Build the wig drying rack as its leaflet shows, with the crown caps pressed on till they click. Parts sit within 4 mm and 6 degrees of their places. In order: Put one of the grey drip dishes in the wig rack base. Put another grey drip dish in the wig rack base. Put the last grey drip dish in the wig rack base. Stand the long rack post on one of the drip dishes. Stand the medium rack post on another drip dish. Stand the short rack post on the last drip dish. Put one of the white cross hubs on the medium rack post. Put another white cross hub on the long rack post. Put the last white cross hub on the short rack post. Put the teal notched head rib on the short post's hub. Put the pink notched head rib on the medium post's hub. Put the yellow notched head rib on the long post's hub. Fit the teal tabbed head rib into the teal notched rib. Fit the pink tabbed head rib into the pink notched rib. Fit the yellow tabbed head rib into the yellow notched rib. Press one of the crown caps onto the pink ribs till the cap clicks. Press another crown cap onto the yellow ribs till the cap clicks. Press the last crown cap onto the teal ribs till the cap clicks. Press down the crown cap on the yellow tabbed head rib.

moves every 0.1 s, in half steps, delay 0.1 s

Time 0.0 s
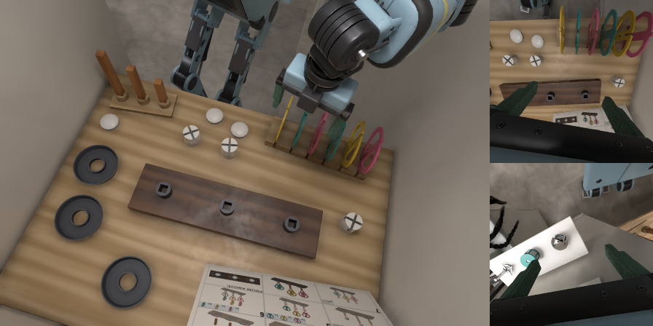C568 R381609461501600500587499450110e362573534 L537631334500600500587500450110e597591379

hold
B500501497
B500504489
B499507478
B499511467
B499514457
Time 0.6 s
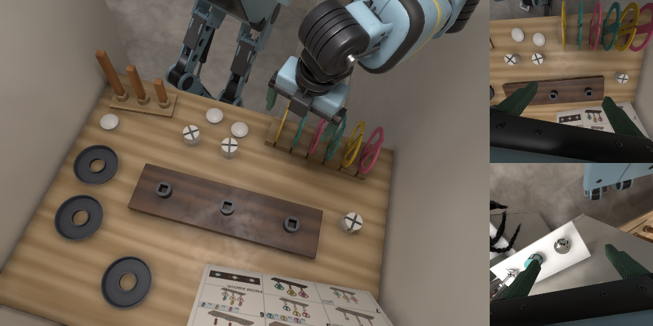C568 R384610468501600500583499444110e368573540 L529631329500600500583500443110e594591371

B499517448
B498519440
B498521434
B499524428
B499525423
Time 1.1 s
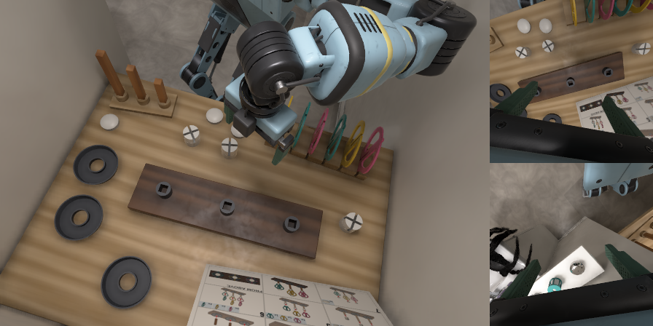C568 R395610487501600499567499425110e396573560 L502631317500600500566500425110e576591344

B499526421
B499525422
B499525423
B499524425
B499523428
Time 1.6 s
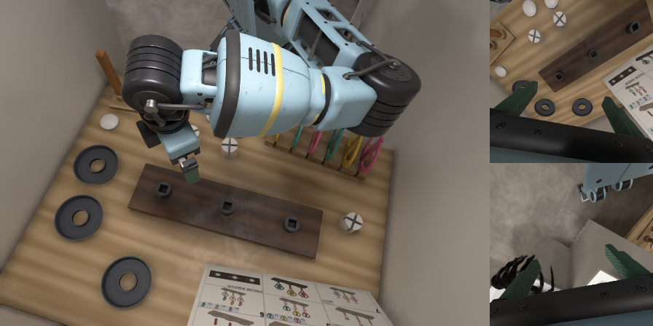C568 R415609506500600499542499409110e436574575 L468631312501600500542500409110e546591316

B499521435
B498519441
B498516450
B499514458
B499511468
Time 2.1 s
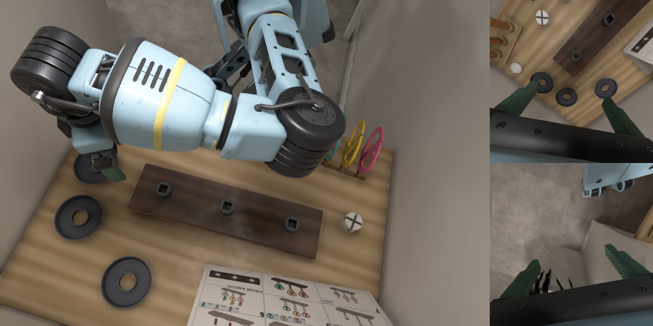C568 R429609514500600499525499403110e467573579 L446631314501600500524500403110e520591302

B499507479
B500503490
hold
hold
hold
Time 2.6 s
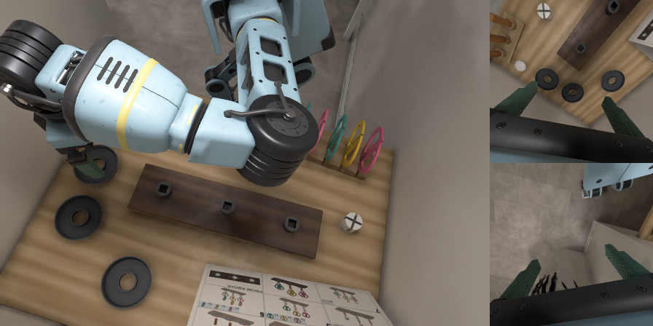C568 R432610516500600499521499402110e473573579 L441631315501600500520500402110e515591300

hold
hold
hold
L489518495500502500460
L476540488500504500460
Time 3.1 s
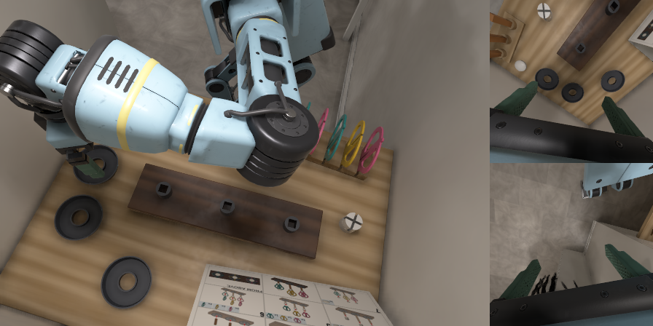C568 R432609516500600499521499402110e473573579 L440632314500600500520500402102e515591300

L464562482500506500466
L455574479500508500500
L449582478498508501500
L447584475498508501500
L446588473500508503500
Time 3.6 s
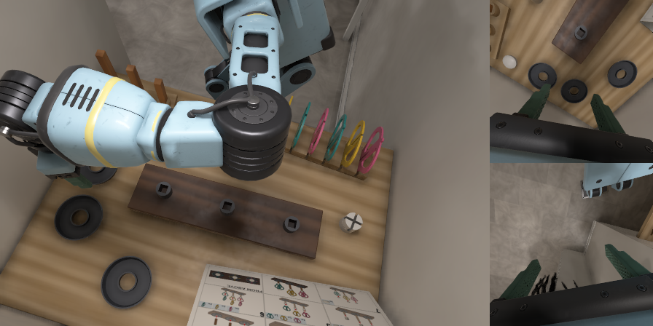C568 R432609516500600500521499402110e473573579 L428652309501600500513500401070e504587301

L444588474500510503500
L445586476501510502500
L445586476501508502500
L445588476498508501500
L445586476498510501500
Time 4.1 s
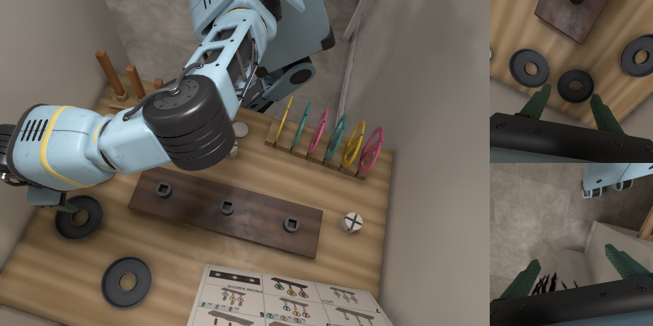C568 R432609516500600500521500402110e473573579 L413679301501600500504500400068e483589305

L448582476500510503500
L455578479500508503500
L471564487
L485550493
L493526498
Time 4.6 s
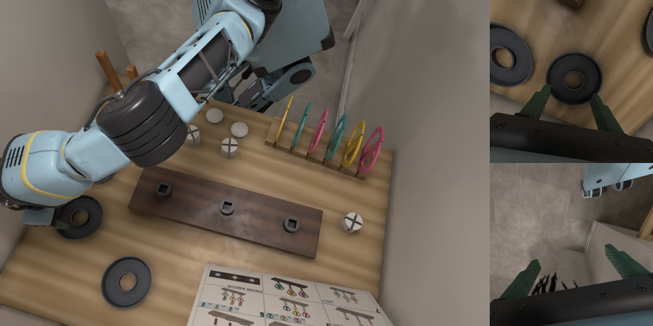C568 R432609516500600500521499402110e473573579 L405695297501600500500500400068e469599309

hold
L500500500
hold
hold
hold
L508516497
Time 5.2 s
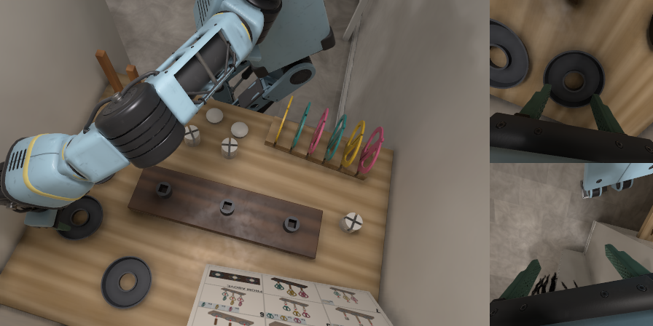C568 R432609516500600499521499402110e473573579 L405696297500600500500500400068e469600309

L515532497
L512540496
L504538499
L498524501
L498508501
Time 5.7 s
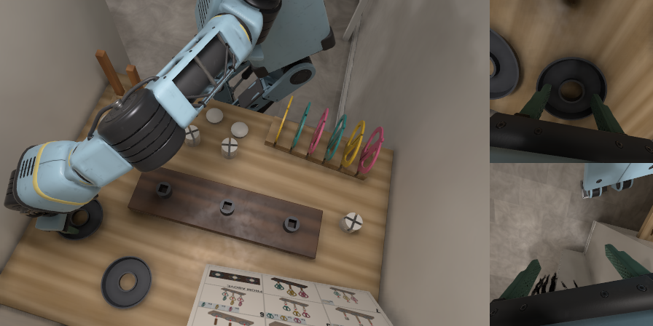C568 R432609516500600500521499402110e473573579 L407705297500600500500500400068e468604309

hold
hold
L500500500
L500504500
L500506500
L500508500
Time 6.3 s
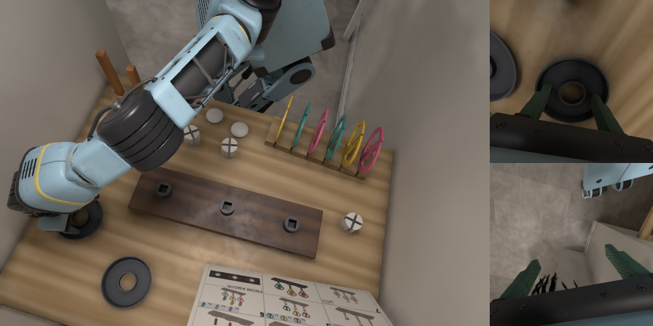C568 R432609516500600499521499402110e473573579 L407706297500600500500500400068e467605309

L500508500
L500508500
L498506501
L498506501
L500500500
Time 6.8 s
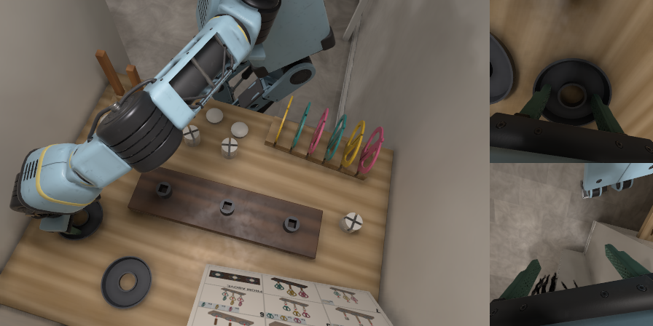C568 R433609516500600499521499402110e473573579 L407707297500600500500500400068e467606309

hold
hold
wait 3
L500498500
L500496500
hold
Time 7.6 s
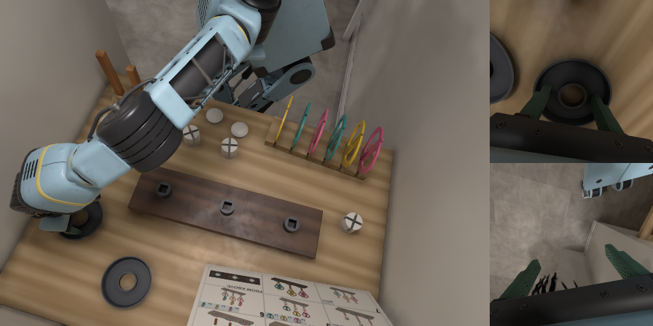C568 R432609516500600500521499402110e473573579 L407707297500600500500500400068e467605309

hold
hold
L499500498500502500460
L500500500500502500460
L500500500500500500460
L500500500500498500460
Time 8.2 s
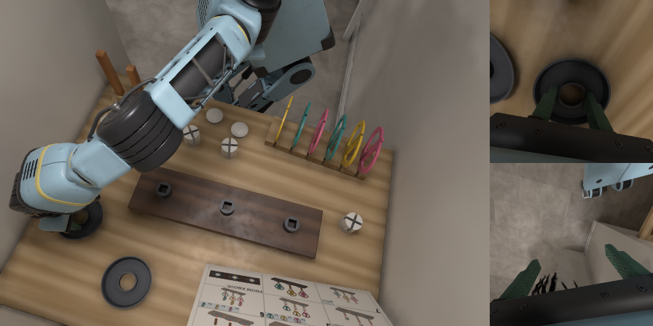C568 R432609516500600500521499402110e473573579 L407707297500600500499500400045e467605309

L500500500500500500490
L500500500500500500490
L500500500500500500490
hold
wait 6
L503478500500502500500
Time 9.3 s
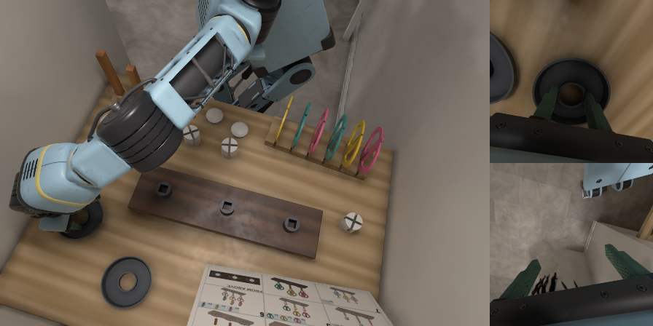C568 R432610516500600500521499402110e473573579 L407706297500600500499500400044e467605309

L508454501500506500500
L530438510500522500500
L555436517500540500500
L573434521502550499500
L579436524500556497500
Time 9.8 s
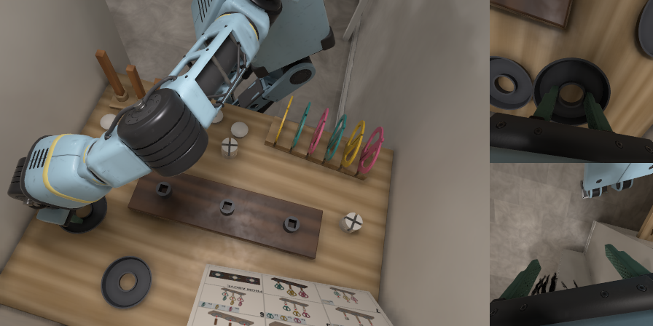C568 R432609516500600499521499402110e473573579 L419689301499600500468500405044e483596303

L583442526500562497500
L587454528500562497500
L590466528500564497500
L590478528499566498500
L586496529500564500500
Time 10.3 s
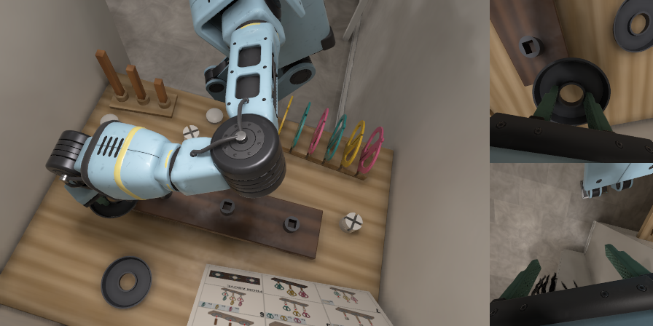C568 R432609516500600499521499402110e473573579 L442679308499600500420499440044e515607298

L586510529500564497500e595638522
L583522526500562497500e582612534
L575530522500554497500
L553536515499536498500
L528536507499520498500
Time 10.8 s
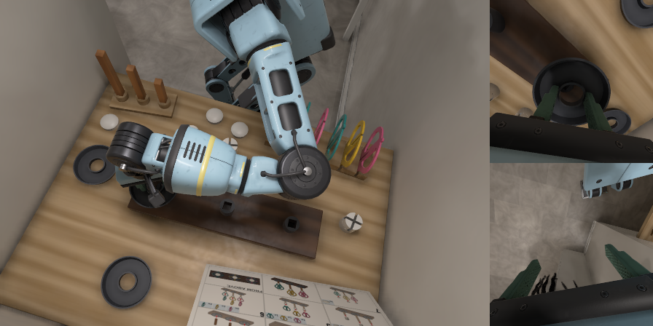C568 R433609516500600499521499402110e473573579 L460686314499600500402499482044e536634306

L510524503
hold
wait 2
L500502500
L499504498
L499508496
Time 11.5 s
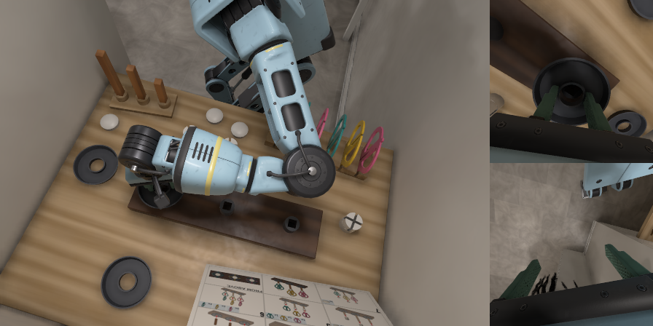C568 R432609516500600500521499402110e473573579 L460688314500600500401500483044e537635306

L500510497
L500510500
L500510500
L499510498
L500512500
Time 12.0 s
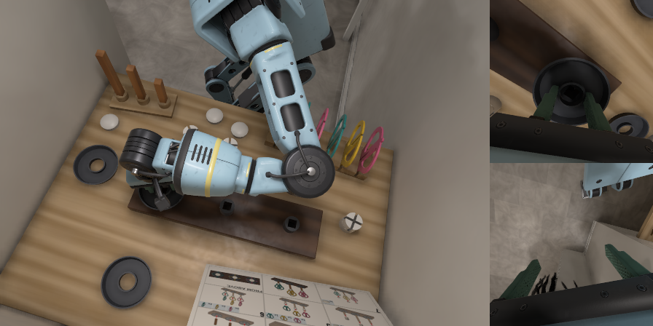C568 R432609516500600500521499402110e473573579 L460691314500600500401500483044e537635306

L500512500
L500512500
L500510500
L500510500
L500512500
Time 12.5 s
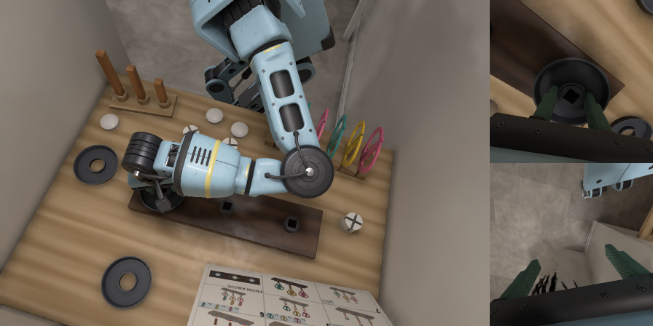C568 R432609516500600500521499402110e473573579 L460694314500600500401500483044e537635306

L500512500
L500510500
L500510500
L499510498
L499508498
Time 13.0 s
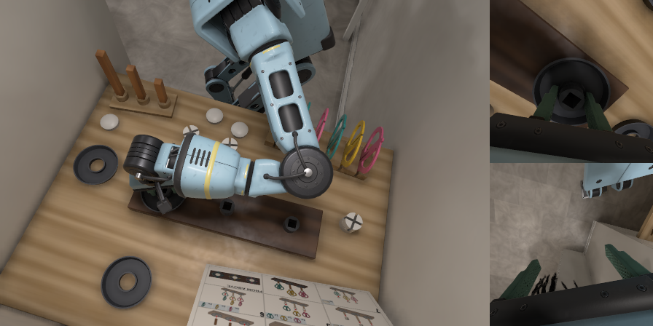C568 R432609516500600499521499402110e473573579 L460697314500600500401500483044e536635306

L500508500
L502508499
L500500500500500500500
hold
hold
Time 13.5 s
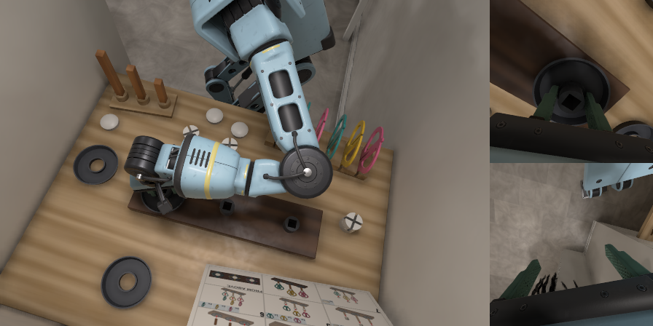C568 R432610516500600500521499402110e473573579 L460698314500600500401500483044e537636306

hold
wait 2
L500500500500500500518
L502500499
hold
hold
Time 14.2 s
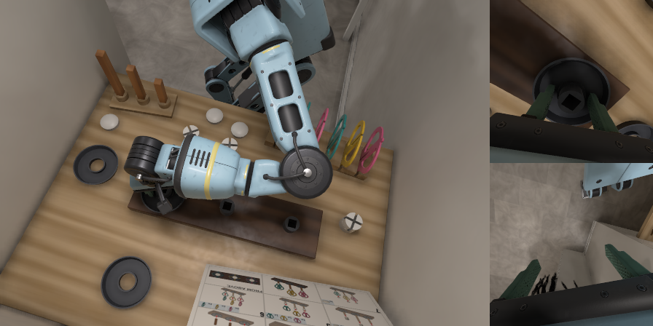C568 R432609516500600500521499402110e473573579 L460698314500600500401500484062e537636307

hold
hold
L500476500500500500506
L498452497500502500500
L490446470500508500500
L481456440500516500500
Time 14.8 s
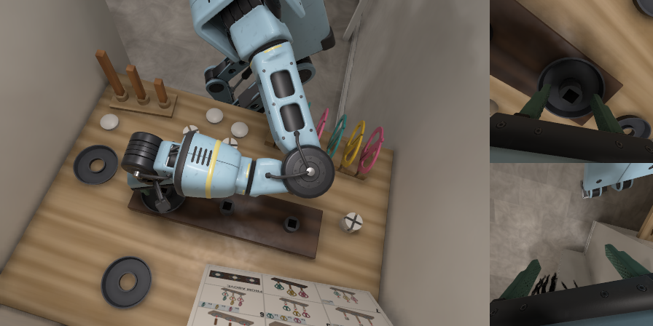C568 R432609516500600499521499402110e473573579 L460690311499600500401499486068e536635306

L472476414500522500500
L467494400499528498500
L467506393499530498500
L465510392500530500500
L467512393500528500500
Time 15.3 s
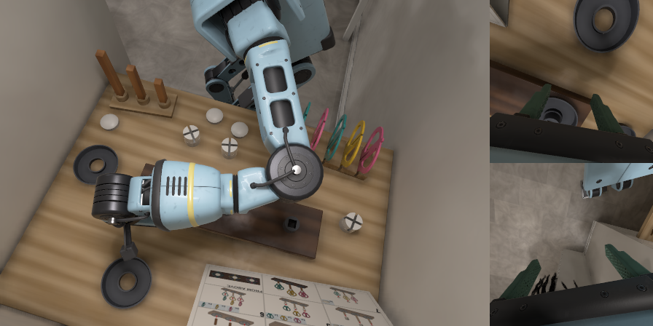C568 R432609516500600500521499402110e473573579 L450689282501600501401500514068e525622300

L468514395498528501500
L470514398497526502500
L470516405497524502500
L476528433498518501500
L484536465498510501500
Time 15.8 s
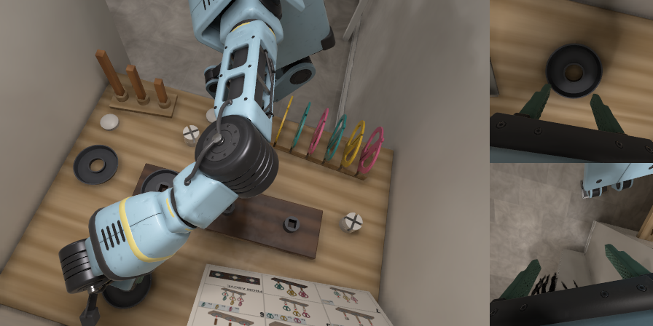C568 R432610516500600500521499402110e473573579 L443693260500600500406500533068e499602299

L495526486
hold
hold
hold
L503524500
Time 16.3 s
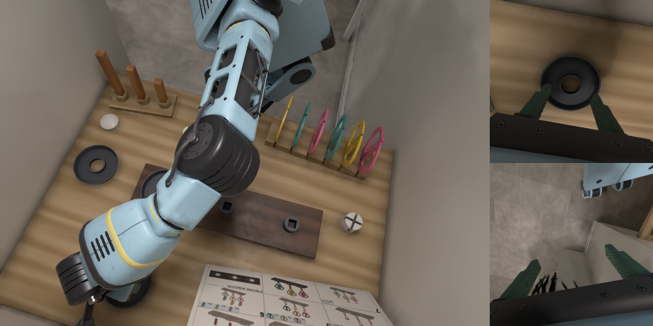C568 R432609516500600499521499402110e473573579 L443696258500600500406500535068e496603299

L507544502
L506552501
L502544499
L500526500
L500508500500500500500
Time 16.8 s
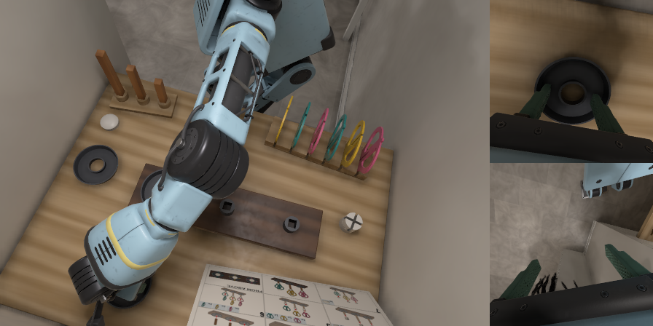C568 R432609516500600500521499402110e473573579 L444707259500600500406500535068e492608299

L500500500
hold
L500500500500500500460
L500500500500500500460
L500500500500500500460
L500500500500500500460
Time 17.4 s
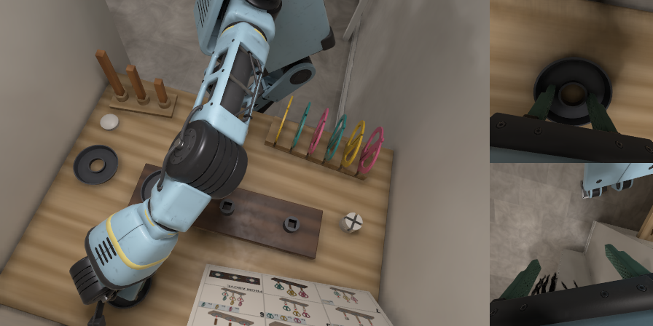C568 R432609516500600499521499402110e473573579 L444707259500600500406500535044e492608299

L500500500500500500490
L500500500500500500490
L500500500500500500490
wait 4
L501478502
L506454505500498500500
L527440520502490499500e579490492
L544436537502482499500e625524491
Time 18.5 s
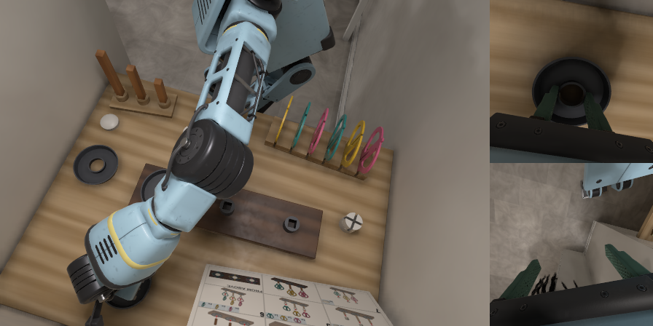C568 R432609516500600500521499402110e473573579 L445700259500600500406500533044e501605298

L555432544502476499500e642562501
L557432548502474499500
L560430548502474499500
L561430550502474499500e581572530
L567434550502472499500e570552531
